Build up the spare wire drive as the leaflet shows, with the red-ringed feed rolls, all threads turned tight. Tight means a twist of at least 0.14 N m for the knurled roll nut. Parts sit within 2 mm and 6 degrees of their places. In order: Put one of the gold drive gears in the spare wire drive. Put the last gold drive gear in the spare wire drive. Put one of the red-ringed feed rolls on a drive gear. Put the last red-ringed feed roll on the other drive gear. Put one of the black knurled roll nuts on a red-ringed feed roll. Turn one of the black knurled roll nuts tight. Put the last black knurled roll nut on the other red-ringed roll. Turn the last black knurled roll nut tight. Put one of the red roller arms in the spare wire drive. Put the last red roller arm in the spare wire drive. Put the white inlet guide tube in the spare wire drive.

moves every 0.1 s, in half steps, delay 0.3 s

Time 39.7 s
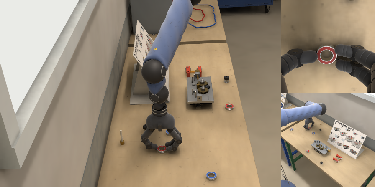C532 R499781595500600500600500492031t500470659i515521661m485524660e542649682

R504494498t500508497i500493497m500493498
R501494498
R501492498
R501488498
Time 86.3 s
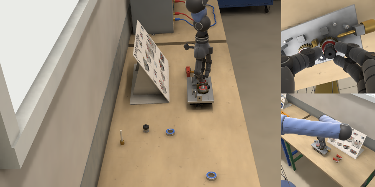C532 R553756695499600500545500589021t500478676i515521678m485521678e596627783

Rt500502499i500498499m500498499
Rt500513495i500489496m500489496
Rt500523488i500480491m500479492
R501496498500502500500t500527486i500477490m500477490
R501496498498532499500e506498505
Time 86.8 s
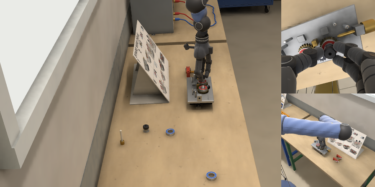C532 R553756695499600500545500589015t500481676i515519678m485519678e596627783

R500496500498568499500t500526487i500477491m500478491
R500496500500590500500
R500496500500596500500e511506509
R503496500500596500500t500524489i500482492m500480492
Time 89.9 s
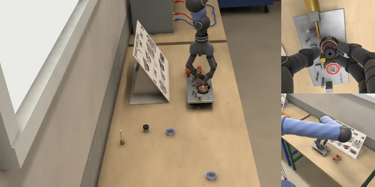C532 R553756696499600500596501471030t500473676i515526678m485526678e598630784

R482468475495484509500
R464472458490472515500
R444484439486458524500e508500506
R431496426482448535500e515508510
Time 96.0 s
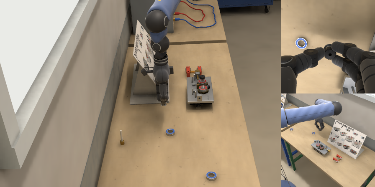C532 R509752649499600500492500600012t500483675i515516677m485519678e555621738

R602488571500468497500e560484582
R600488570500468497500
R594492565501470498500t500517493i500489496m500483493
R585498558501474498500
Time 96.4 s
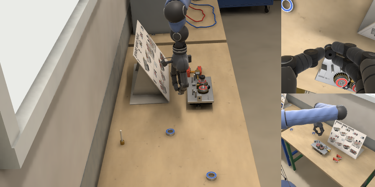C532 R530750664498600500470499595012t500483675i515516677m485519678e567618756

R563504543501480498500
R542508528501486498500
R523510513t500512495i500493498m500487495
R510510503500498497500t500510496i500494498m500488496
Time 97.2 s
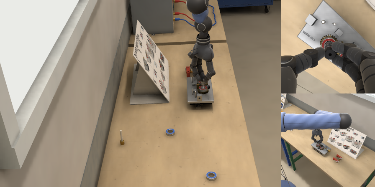C532 R553752680500600500447500585013t500483675i515516677m485519678e581618771

R503504497
R503506497
R503506497
R503508497
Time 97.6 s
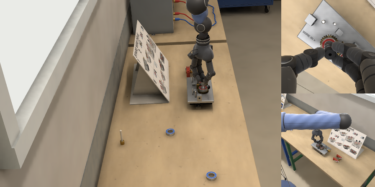C532 R553752680500600500447500585013t500483675i515516677m485519678e581619771

R501508498
R501508498
R503506497
R503502497e500498500
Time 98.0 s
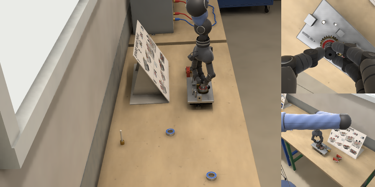C532 R553755680500600500447500585013t500483675i515516677m485519678e581620771

hold
Rt500513495i500493498m500487495
Rt500515494i500491497m500485494
R503498500500506500500t500516493
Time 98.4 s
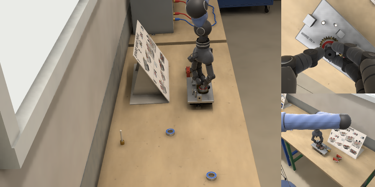C532 R553756680500600500447500585013t500482676i515516677m485519678e580620770

R501498498500540500500t500514494i500492497m500486494
R500498497500576500500t500516493i500491497m500485494
R498498499500596500500e507514503
R498498499501600498500
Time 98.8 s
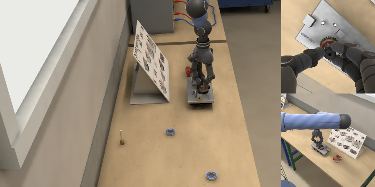C532 R552756680500600500457500590012t500482676i515516677m485518677e580620770

R498498499501602498500
R500498500500602500500e509510508
R499498502500602500500
R499498502500602500500
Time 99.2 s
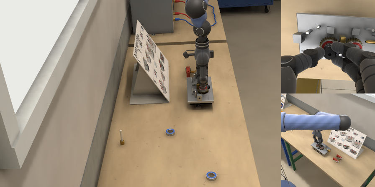C532 R552756680501600501526499596012t500482676i515515677m485518677e581623771

R500498503500602500500
R502498501500602500500e511512506
R502498501501602498500
R502498501501602498500
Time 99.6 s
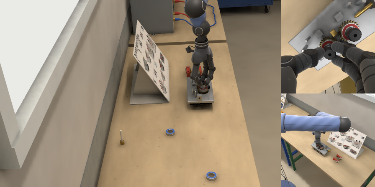C532 R551756680500600500579500561012t500482676i515515677m485518677e582625772

R503498503500602500500e514512508
R503498503502600501500
R503498503500588500500
R503498500500554500500
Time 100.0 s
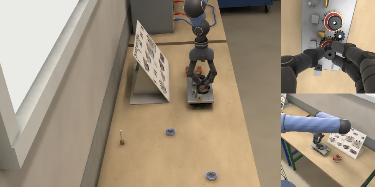C532 R552756681501600500598499482012t500482676i515515677m485518677e585628773

R503498500
hold
Rt500514494i500493497m500485494
Rt500510496i500495498m500489496
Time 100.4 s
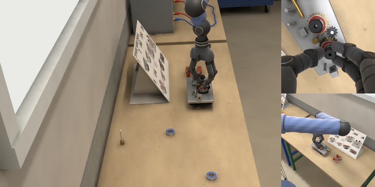C532 R552756681500600499582500443012t500483675i515516677m485519677e586629774

R503498497502500501500t500503499i500498500m500497499
Rt500499500i500501500m500501500
R501500496501500498500t500498500i500502500m500502500
R500498497497500495500t500497500i500503500m500503500
R498496499492500488500t500496500i500505500m500504500
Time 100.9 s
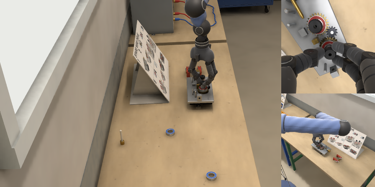C532 R552756681500600500582500443014t500481676i515517677m485520678e586629774

R497494500486498479500t500494500i500508500m500506500
R497490500483498473500i500508500m500504500
R494488501480500471500t500496501i500505501m500501501e505498504
R495490496477500468500i500501501e498500499
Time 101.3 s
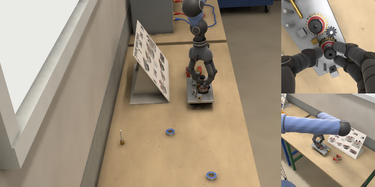C532 R551756681509599495582490444024t500477676i515522677m485524678e586629775

R496490492477500468500m500499500
R502492491480500471500
R508492493485500477500
R514494501492500488500
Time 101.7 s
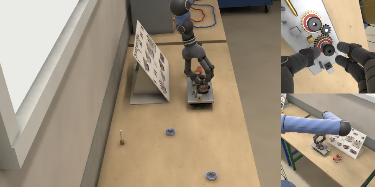C532 R551754681527594481578467447031t500473677i515526678m485526679e587629775

R519496508497500495500
R524498512t500502499
R527500508
R530500504t500505499
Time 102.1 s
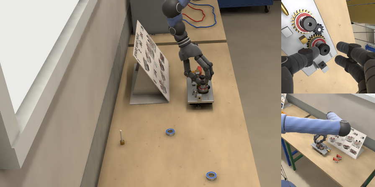C532 R553753681540588473572452451033t500470677i515526678m485525678e587631775

R534498496t500506499
R541498484t500507499
R541498474t500507498
R533498462t500506498
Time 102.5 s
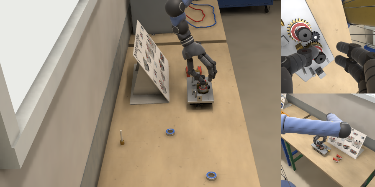C532 R558753683540587473572452450034t500469677i515526678m485525678e590631778

R518498455
R498498452e472502477
R481500459t500499501e467504471
R466500475t500497501e472502475
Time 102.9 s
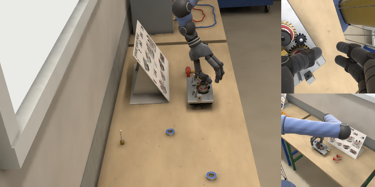C532 R564753676540588473572452450026t500477675i515526678m485525678e590633777

R461500492500500500500t500496502
R461500510t500495502
R466500524t500494502
R476500530t500493502
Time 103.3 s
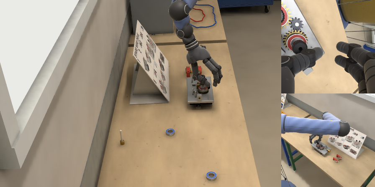C532 R558753671540587473572451451025t500478675i515526678m485525678e584632772

R488498531
R499498530t500494501
R509500527t500496501
R515500523
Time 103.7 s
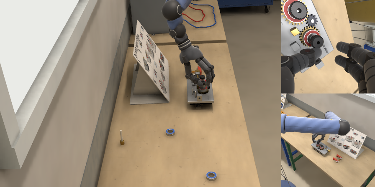C532 R551753676540587472572451451030t500474677i515526678m485525678e583631772

R517498517t500501500
R521498512
R524498509t500504499
R527498504t500505498
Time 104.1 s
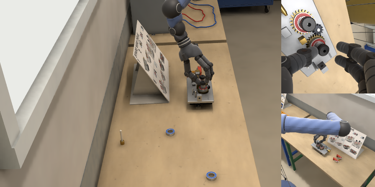C532 R553753681540587473572451451035t500468678i515526678m485525678e587631775

R534498496t500506498
R541498484t500507498
R541498474
R533498462t500507498e494504495
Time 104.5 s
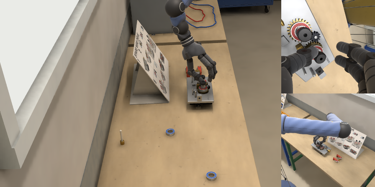C532 R557753683540588473572452450035t500468677i515526678m485525678e589631777

R519498454t500505499
R499498448
R482500455t500499501
R466500472t500497501
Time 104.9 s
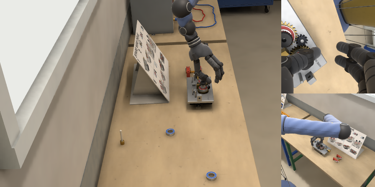C532 R564753677539588473572452450026t500477675i515526678m485525678e590632777

R459500493t500495502
R460500511t500494502
R467500525t500494502
R479498529t500494502
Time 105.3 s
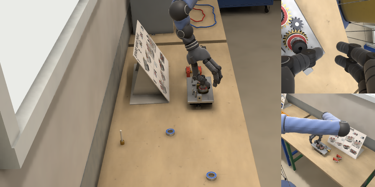C532 R559753671540588473572452450025t500478675i515526678m485525678e585633773

R489498530t500495501
R499500530t500495501
R509500527e510492510
R515500523
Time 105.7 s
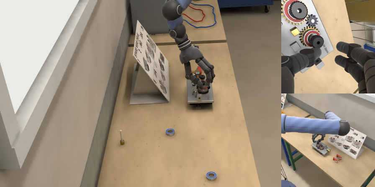C532 R552753676540587472572451451030t500473677i515526678m485525678e584632772

R517498517
R521498512t500502499
R524498509t500504499
R529498503t500505499
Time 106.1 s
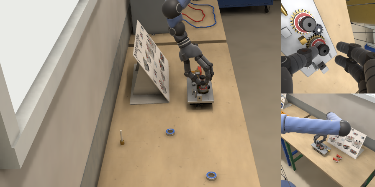C532 R553754681540587472572452451034t500469678i515526678m485525678e586631774

R534498496t500506499
R540498486t500507499
R542498477t500508498
R529498480t500507498
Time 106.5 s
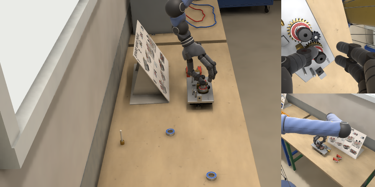C532 R558754683540588473572452450035t500468678i515526678m485525678e590631777

hold
hold
R502498494
R509496479
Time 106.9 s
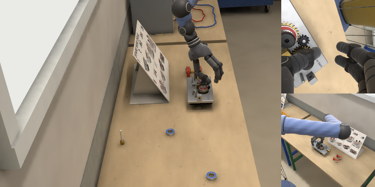C532 R563754680540588473572452450028t500475676i515526678m485525678e591632778

R512496463t500499501
R499498453t500498501
R482500452t500496502e465504470
R467500468t500494502
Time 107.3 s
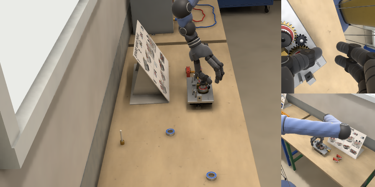C532 R564753677540588473572452450025t500478675i515526678m485525678e590632777

R458502489t500493502
R458502510t500493502
R464500522t500493501
R476498530t500493501
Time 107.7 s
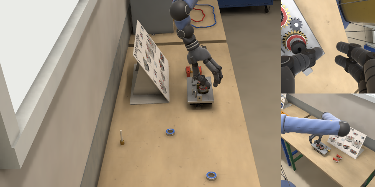C532 R558753671540588473572452450026t500477676i515526678m485525678e584633772

R489498530
R497498529
R506498525
R512498520
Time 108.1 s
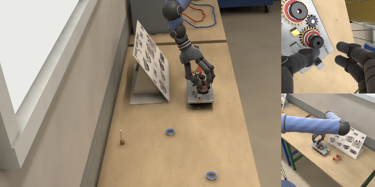C532 R552754676540587472572451451033t500470677i515526678m485525678e583632772

R517498517t500502500
R520498513t500504500
R522498510t500505499
R527498504t500506499
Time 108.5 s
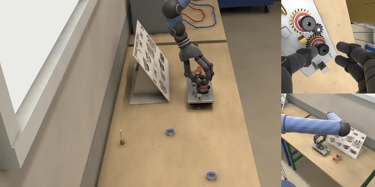C532 R553754681540587473572452451035t500468678i515526678m485525678e586631775

R534498496t500507498e514500511
R540498486t500507498e511500509
R543498475t500508498e506502505
R536498462t500508498
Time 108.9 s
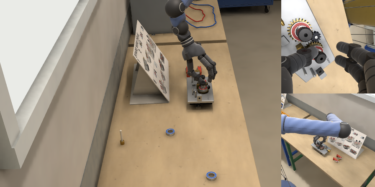C532 R558754683540588473572452450035t500468678i515526678m485525678e590631777

R521498455t500505499
R502498450
R482500455t500499501
R467500471t500497501
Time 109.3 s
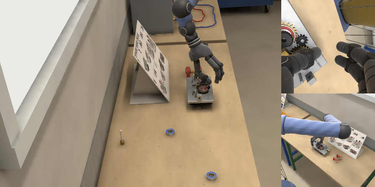C532 R564754677540588473572452450025t500478675i515526678m485525678e589632777

R458500489t500495502
R460500509t500494502
R464500522t500493502
R476498530
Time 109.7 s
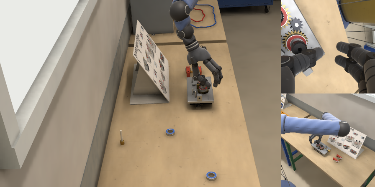C532 R558754671540588473572452450025t500478675i515526678m485525678e584633772

R487498528t500494501
R499498530t500495501
R507498526e510490510
R514498521
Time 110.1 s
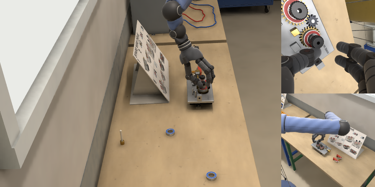C532 R552754676540587472572451451030t500473677i515526678m485525678e583632772

R517498517t500501500
R519500515503500503500t500503499
R517500511507500508500t500504499
R507500508513500516500t500505499
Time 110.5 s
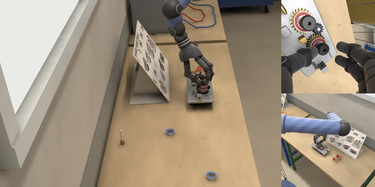C532 R553754680540587473572452451035t500468678i515526678m485525678e585631774

R496502505517500524500t500505499
R489504494520500529500t500502499
R492504488522500530500
R497504485521500532500
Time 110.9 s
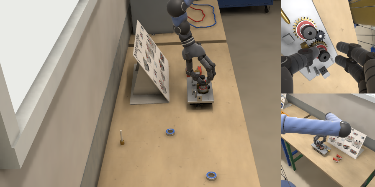C532 R554755683530593480577463448031t500473677i515526678m485525678e589629777

R501506486521500532500
R505504491517500527500
R505502494513500518500
R505500497507500511500
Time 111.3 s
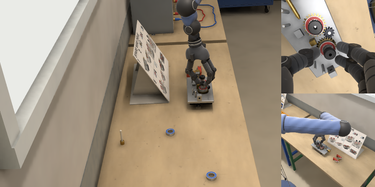C532 R551757682509599494582489444030t500473676i515525678m485525678e586629775

hold
R503498500502500501500
hold
Rt500503501i500495500m500496500
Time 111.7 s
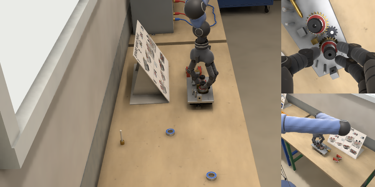C532 R552757681500600500583500444030t500473676i515525678m485525678e585630774

Rt500504501m500495500
Rt500504500i500495500m500495500
Rt500506500i500494500m500495500
Rt500506500i500495500m500495500
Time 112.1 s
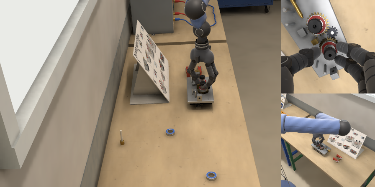C532 R552757681500600500583500444025t500475677i515522678m485523678e585630773

Rt500505500i500494500m500499500
Rt500501499i500498499m500499499
Rt500511495i500491496m500490496
Rt500520491i500484493m500483494
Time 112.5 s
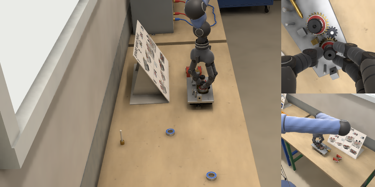C532 R552757681500600500583500444016t500480677i515518679m485519679e585630773

Rt500521490i500483493m500482493
R503496497500508500500t500520491
R503496497500542500500e503498503
R504496498500578500500
R504494498500596500500t500522490i500483493m500481493
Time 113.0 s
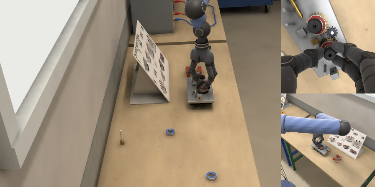C532 R552757681500600500582500443012t500483676i515516678m485518678e585630773

R504496498501598498500t500525488i500480492m500479492e508510506
R504496498501598498500t500528486i500478490m500476490
R503494497500598500500
R504496498500596500500m500477490e511508506
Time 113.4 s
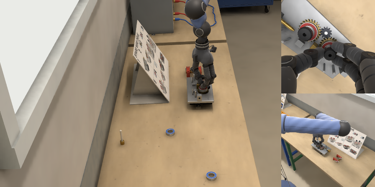C532 R552757682500600500541500409012t500483676i515516678m485518678e586632774

R503494497501596498500
R503494497501592498500
R503496497500562500500
R501496498500526500500
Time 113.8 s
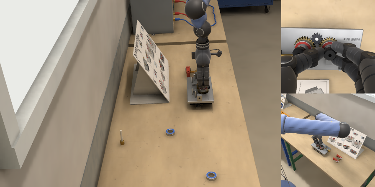C532 R553758681500600500472500404011t500483676i515515677m485518678e587633774

R501494498
hold
R501494498502504501500
R503494497502534501500e502498501
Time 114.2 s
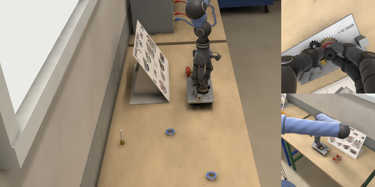C532 R553758681501600500439500421011t500483676i515515677m485518678e588635775

R501494496501570498500
R501494496501590498500
R501494496501596498500e505506504
R501496496501598498500
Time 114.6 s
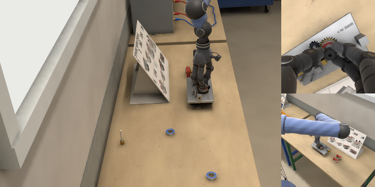C532 R553758681500600500432500427011t500483676i515515677m485518678e587635775

R501494496501598498500
R501494496500572500500
R500496497500532500500
R501494498
